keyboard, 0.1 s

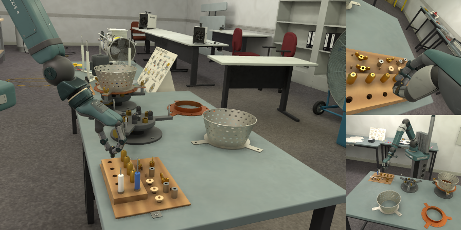R -146 356 753, 9 99 8, 94 -6 -33, 10, tips 15 35 124, 24 59 125, 6 60 125. Base. Camera 459, 2 32 95, 100 -5 0

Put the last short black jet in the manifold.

> a10 r2 w21 q2 x10 thumb 0 1 -1
